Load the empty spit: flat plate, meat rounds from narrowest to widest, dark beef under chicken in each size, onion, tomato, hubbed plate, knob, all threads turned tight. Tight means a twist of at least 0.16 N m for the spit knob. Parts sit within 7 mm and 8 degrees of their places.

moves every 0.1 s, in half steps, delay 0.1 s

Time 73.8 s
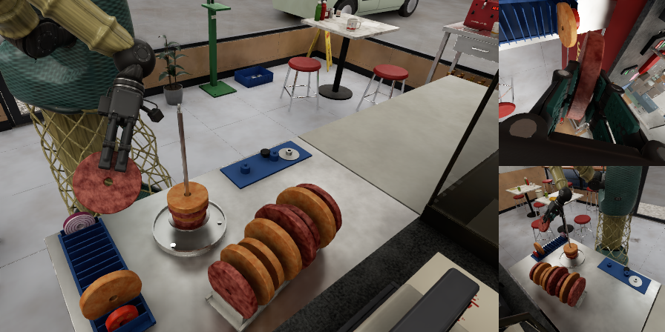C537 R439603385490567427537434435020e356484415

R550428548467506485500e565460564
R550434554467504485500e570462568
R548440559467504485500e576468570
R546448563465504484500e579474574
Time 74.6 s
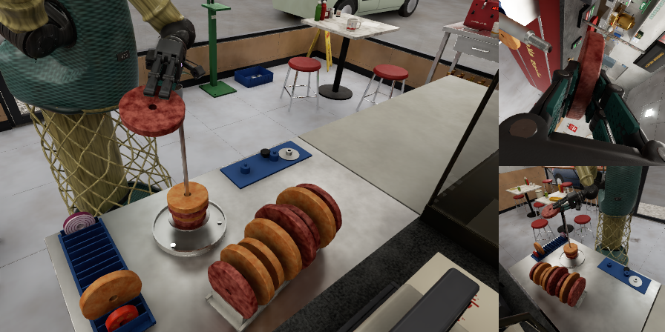C537 R459578408497528404515405471020e387470446

R529496569467500485500e593514575
R527508564471500486500
R519520540484500492500e572518569
R509524514494500498500e549510562
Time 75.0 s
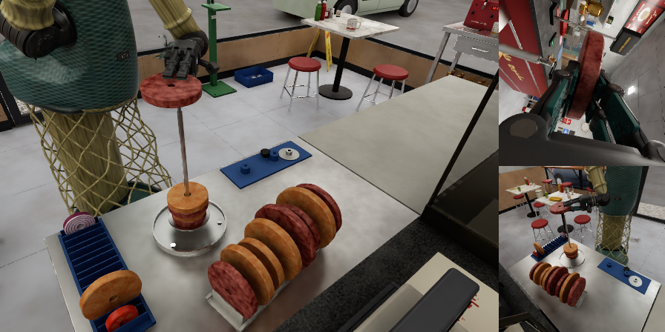C537 R466576425498503400501400497020e407473463

R501514503e525504535
R499504502500500500500e506502511
hold
hold
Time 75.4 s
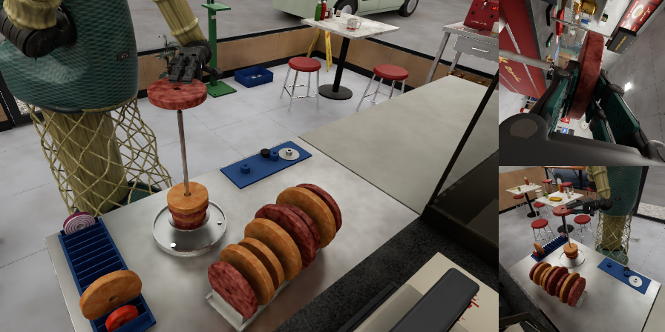C537 R468580427498500400500400500020e413474471

R500510500
R500526500e528512526
R500534500e539514548
R501534503498500499500e536518534
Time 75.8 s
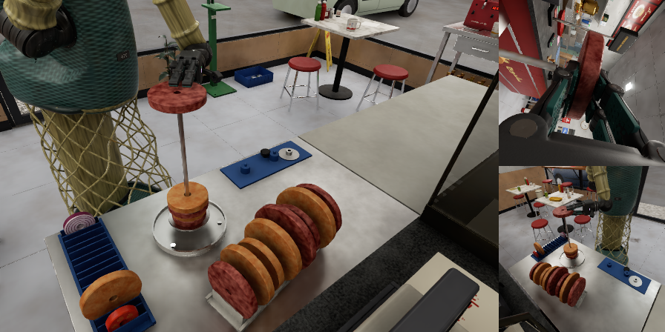C537 R468582427498501400500400499020e416475473

R500538504e533526509
R498544499e536532497
R499562497e549544491
R501580503e561560487
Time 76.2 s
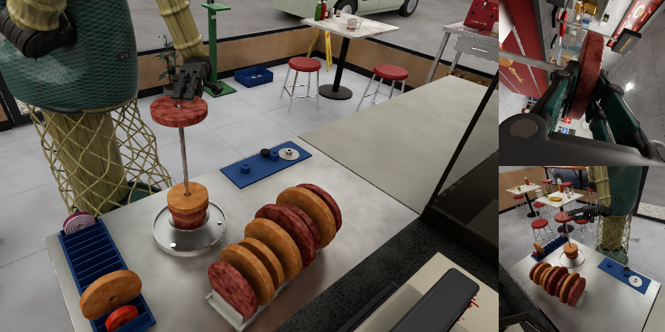C537 R468592427498500400500400500020e424481477

R501594503e567574488
R500600500e569580488
R498602499e567586488
R499600502e559586487
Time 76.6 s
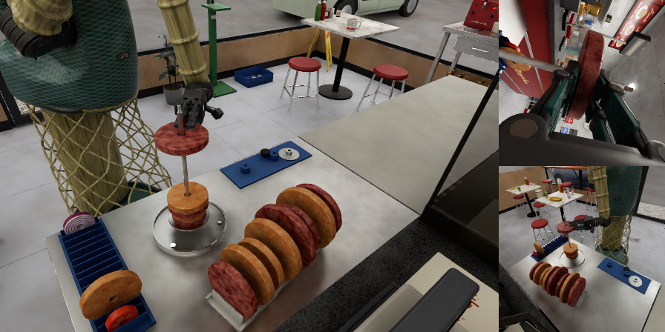C537 R468612427498500400500400500020e438496474

R499602502506500500500e547582478
R499600502513500501500e534570473
R497590501517500500500e522556470
R498576499517500500500e514546469
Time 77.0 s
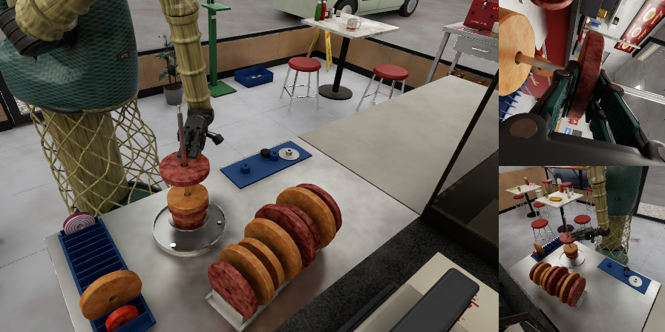C537 R468635427498505400500400495020e449515470

R500552500511500500500e509532478
R499534502
R499516502503500499500
hold
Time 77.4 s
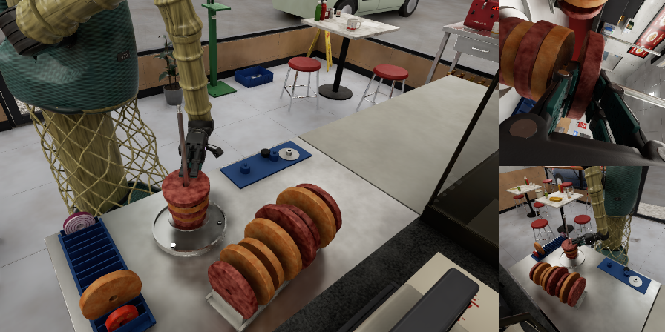C537 R468648427498513401500401487020e452523465

hold
hold
R502498501500500500510
R502498501500500500506
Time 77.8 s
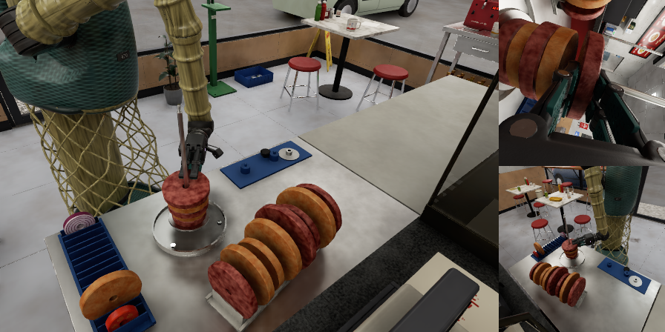C537 R468649427498514401500401486020e452523465

R499498502
hold
R499500504
R500500517
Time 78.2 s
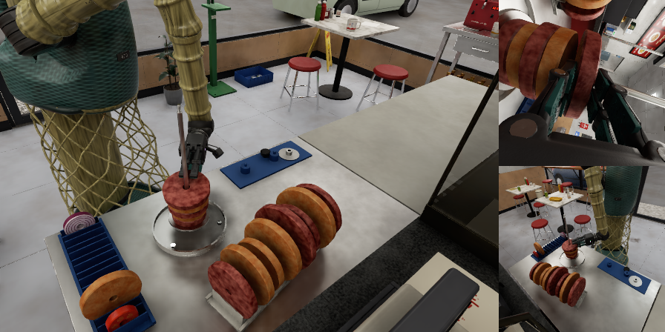C537 R468649427498515401499401485026e452523465

R501498535
R501498548e510504523
R499494551e508502523
R494474543503500503500e493476517
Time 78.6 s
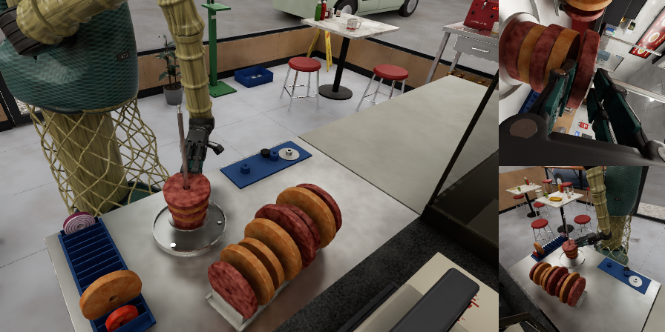C537 R468649432498515401499401485026e453523468

R483452532509502506503e473446502
R471432514517504511500e444416474
R461422495526506517500e414396445
R456418476530506516500e391390427
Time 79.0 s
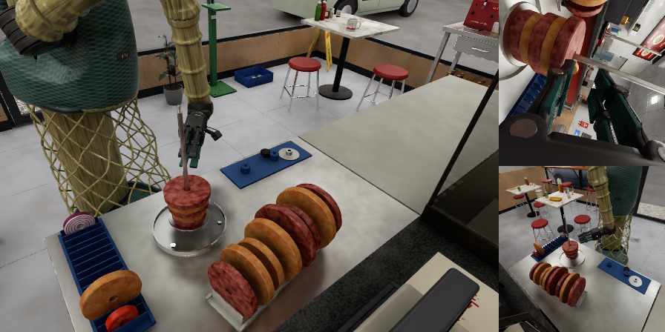C537 R465639441496521402504402479029e447512468

R453420462532506517500e373396418
R452424451534504518500e358408412
R452430442533504515500e349422409
R453440432533502515503e346442410
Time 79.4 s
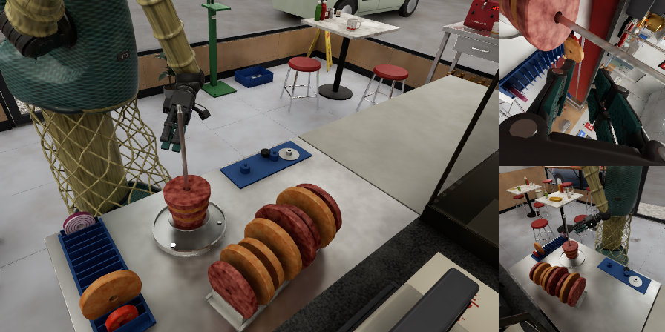C537 R455622433489543410515412456029e420490450

R459450424533498515500e344462411
R464462417534496513500e353482415
R470472411534496513500e363500416
R476488407534494513500e381520421
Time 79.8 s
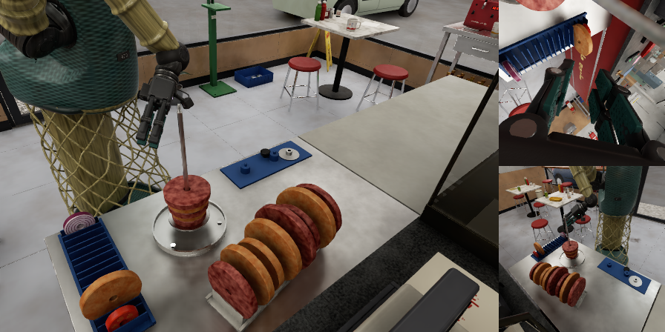C537 R446612419484560422524426437032e386481430

R481504405532492512500e399534428
R488516403531490514500e419546432
R494526405531490514500e439554435
R500540408530488512500e458560438
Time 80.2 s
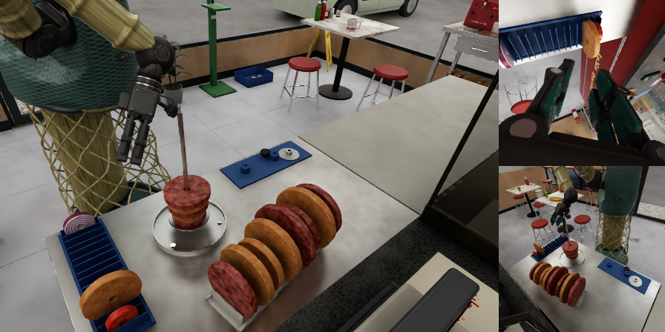C537 R441610398480577439534447422032e363487414

R501550410530486512500e473564442
R505556416529484514500e489566446
R509562422529484514500e504568452
R511566429527484513500e515570456
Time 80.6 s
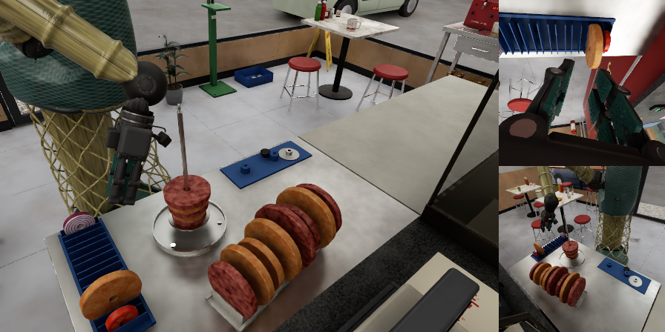C537 R441622375476588459547474416032e357502400

R510570435525482512500
R507576443522484509500
R506576451515488506500e529560475
R502562467507494503500e522546483
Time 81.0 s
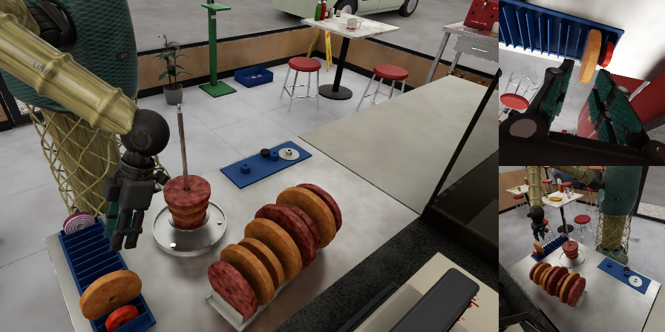C537 R443638360471592475559497419032e362517392

R500544483e514526491
R501520496498498499500e508510497
R501502503e503502499
hold
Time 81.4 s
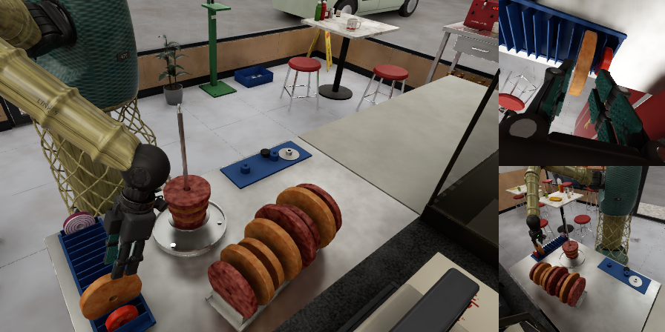C537 R443648354470593478561501421032e365524389

hold
R494514500
R488530497
R484544492
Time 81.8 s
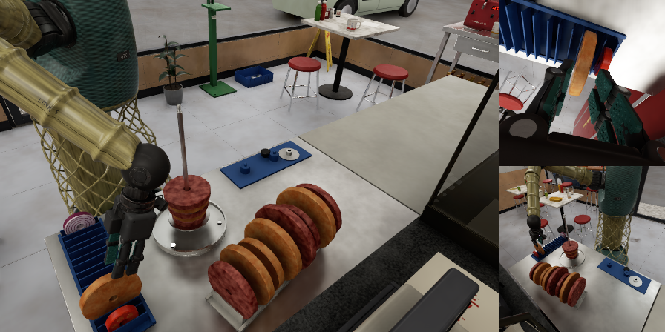C537 R442649354470593477561500421032e365524389

R483550489e504528489
R485546490e502526490
R488536493e503520493
R494516498e500510496
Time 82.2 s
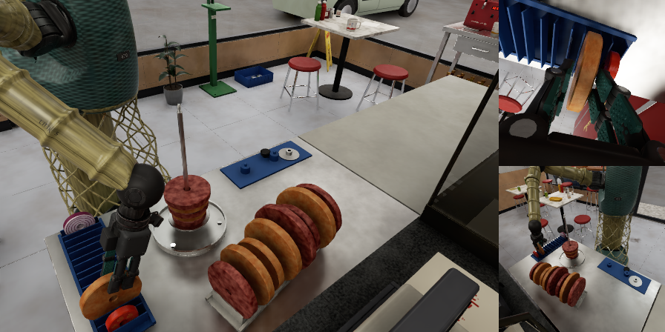C537 R439658352470593477561500421032e366529387

R497502501
R499498502
R499500502500500500483
hold
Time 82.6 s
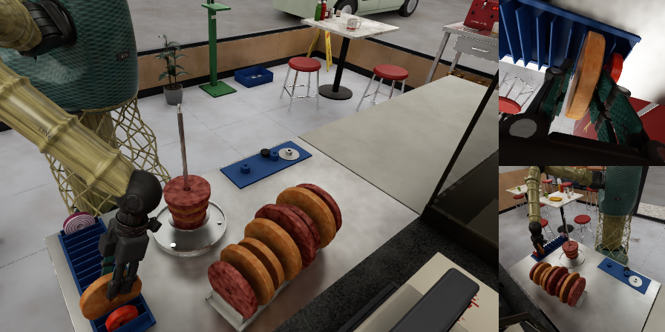C537 R438662352470593477561500421032e366531387

hold
hold
hold
R499498502500500500493
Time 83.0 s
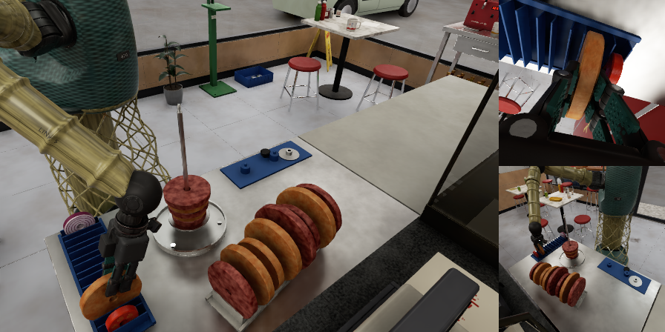C537 R438662352470593477561500421020e366531387

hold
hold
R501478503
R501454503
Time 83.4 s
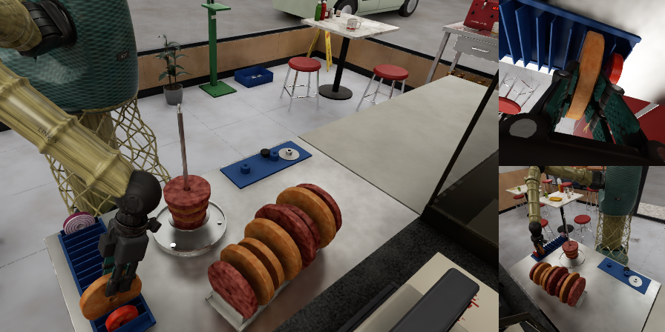C537 R438662352471593477561500421020e366531387

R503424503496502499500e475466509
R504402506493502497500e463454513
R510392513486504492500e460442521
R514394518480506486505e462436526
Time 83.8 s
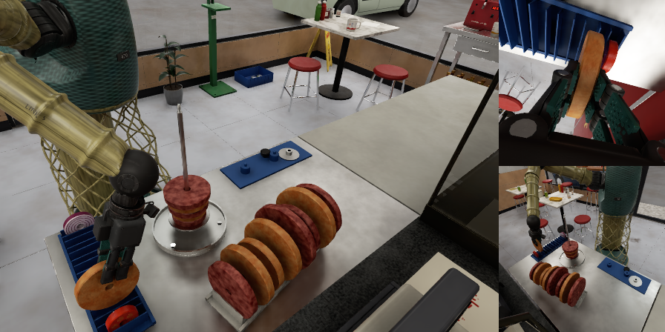C537 R439647352472593475560497420020e360523389

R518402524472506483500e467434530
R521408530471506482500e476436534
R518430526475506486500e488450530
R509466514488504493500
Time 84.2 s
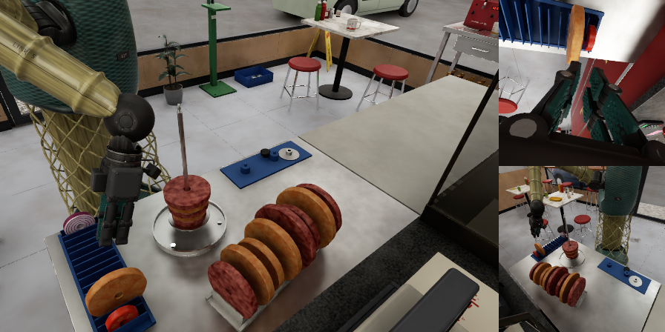C537 R442625357483589459555474421016e352509395

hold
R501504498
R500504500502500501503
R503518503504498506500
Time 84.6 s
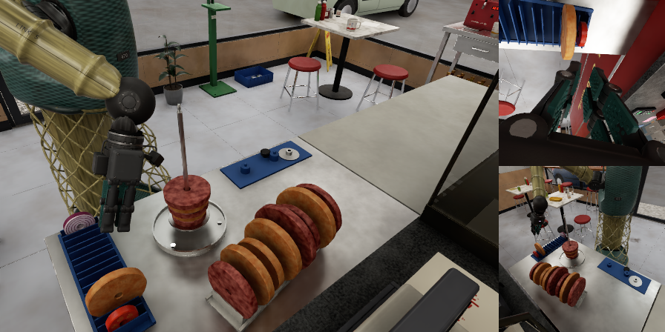C537 R443621358485587454553468421016e352506397

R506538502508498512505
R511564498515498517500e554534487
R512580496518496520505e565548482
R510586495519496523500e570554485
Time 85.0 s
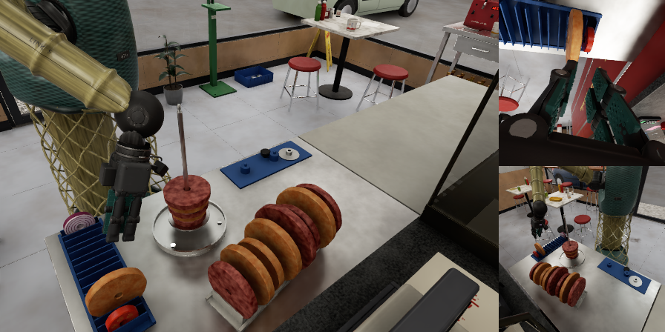C537 R444627359480588458555475421024e360510395

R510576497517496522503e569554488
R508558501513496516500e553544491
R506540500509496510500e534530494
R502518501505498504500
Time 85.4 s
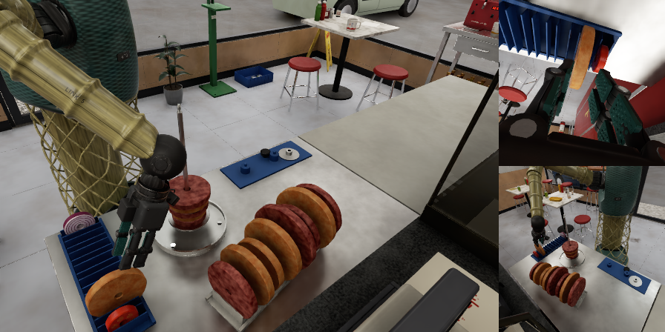C537 R447647357465589470560498420032e374521393

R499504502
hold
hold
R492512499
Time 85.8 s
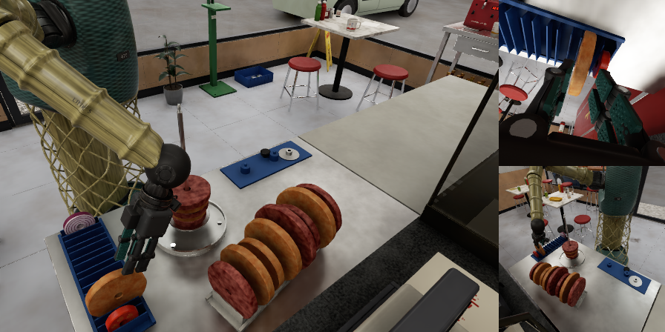C537 R447649357463589472561501421032e376523392

R484528496
R478542489
R477546487e498526489
R481542488e498526489
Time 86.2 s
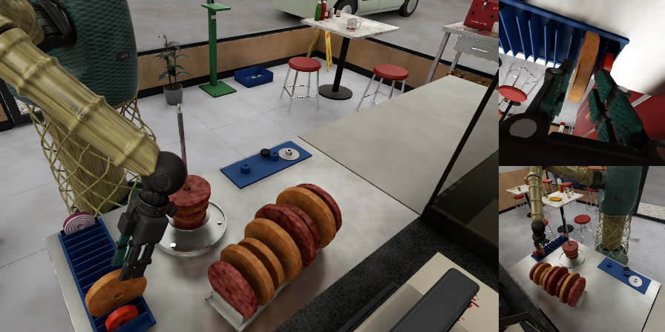C537 R444655356463589472561500421032e376525391

R487532490e499520491
R493516495
hold
R501498503
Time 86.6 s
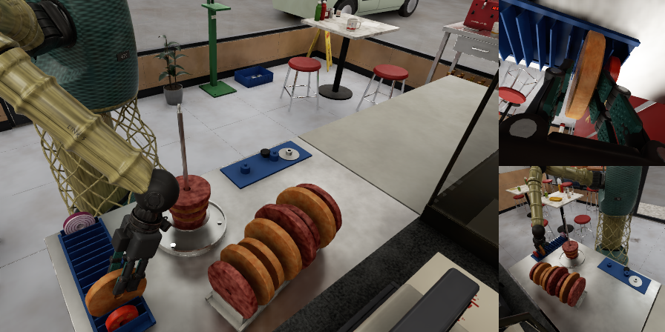C537 R441662354463589472561501421032e376530389

R501498503500500500483
hold
hold
hold
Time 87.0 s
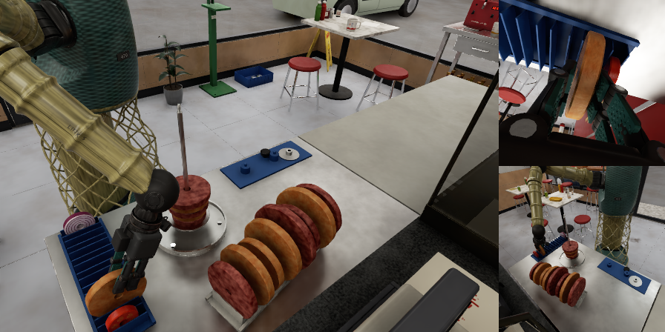C537 R441662354463589472561501421020e376530390

hold
R499498502498500499493
hold
hold
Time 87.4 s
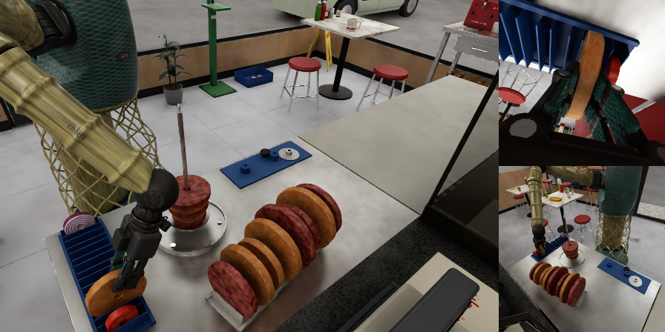C537 R441662354463589472561500421020e376530390

R500480500
R500458500
R503428503498500499500e476466508
R504406506493502497500e465454512
